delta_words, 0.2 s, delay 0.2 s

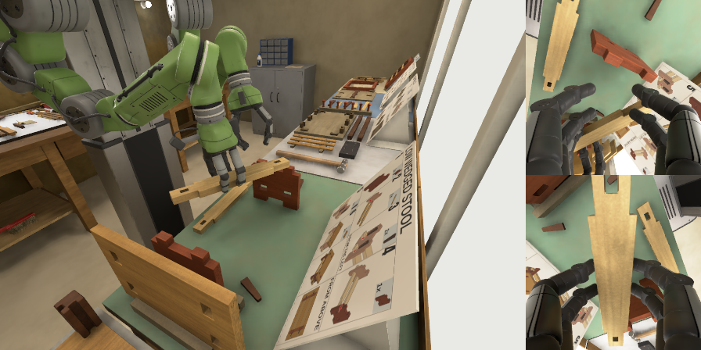R -96 292 465, 9 99 5, -51 0 86, 37, tips 19 -26 146, 18 27 146, -18 27 146, -18 -26 146. L -31 264 611, 20 94 -28, 98 -21 1, 44, tips 19 30 146, 18 -30 146, -18 -30 146, -18 30 147. Base. Camera 485, -2 52 85, 100 4 0

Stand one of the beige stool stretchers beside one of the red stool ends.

R right 0 tipaway 0 close 15t500533485i500454476m500454476r500544476 L right 8 down 17 away 6 tipnear 4 ccw 16 tipleft 2t500500500i500500500m500500500r500500500
